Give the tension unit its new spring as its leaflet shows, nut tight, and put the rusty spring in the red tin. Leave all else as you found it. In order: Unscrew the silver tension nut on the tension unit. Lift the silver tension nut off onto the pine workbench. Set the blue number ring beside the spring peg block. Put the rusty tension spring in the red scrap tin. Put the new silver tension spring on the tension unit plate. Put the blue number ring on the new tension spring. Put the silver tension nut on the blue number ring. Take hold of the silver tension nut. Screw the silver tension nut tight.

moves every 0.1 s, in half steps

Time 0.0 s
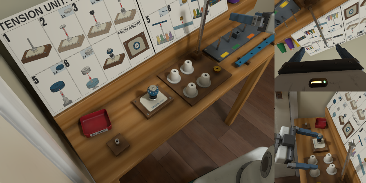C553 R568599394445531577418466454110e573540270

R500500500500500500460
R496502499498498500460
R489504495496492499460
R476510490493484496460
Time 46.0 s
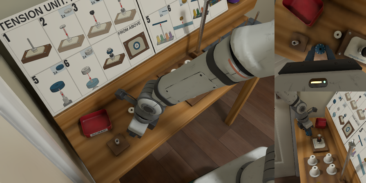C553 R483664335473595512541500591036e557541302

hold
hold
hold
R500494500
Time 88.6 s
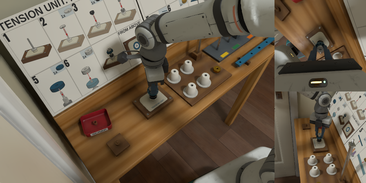C553 R499645363500600500496500600023e560541310

R500500500500614500500
R500500500500614498500
R500500500500612498500
R500500500502612499500
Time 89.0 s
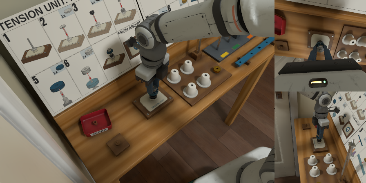C553 R499645363500600499570500572023e560541310

R500500500502614500500
R500500500502614500500
R500500500500614500500
R500500500500614498500
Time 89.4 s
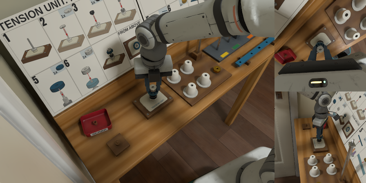C553 R499645363500600500600500498023e560541310

R500500500500614498500
R500500500500614498500
R500500500502614500500
R500500500502614500500
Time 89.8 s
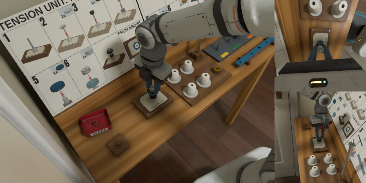C553 R499645363500600500567500425024e560541310

R500500500500614500500
R500500500500614500500
R500500500500614498500
R500500500500614498500
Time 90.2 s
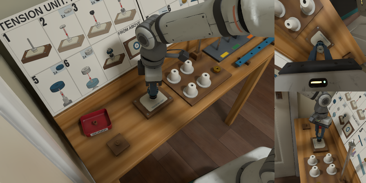C553 R499645363500600500491500400024e560541310

R500500500500606498500
R500500500502568500500
hold
R500500500500504500500
